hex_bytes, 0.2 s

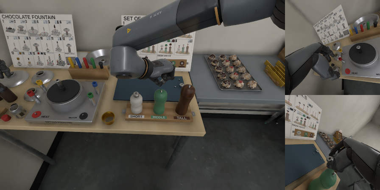R 86 362 397, 32 93 16, 80 -35 48, 10, tips 18 26 124, 25 61 125, 6 45 64, -14 42 57. L -444 288 315, -1 100 0, 46 0 -89, 56, tips 17 -10 124, 27 -83 125, 6 -83 124, -13 -40 66. Base. Head 0 49. Camera 1394, 0 75 66, 100 0 0

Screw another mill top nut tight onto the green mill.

9307EB8867B06F8687FFF8008247EF8007D17E98008008008008008008008008008008008006B5800800800800800800800800800800800800800800800800800
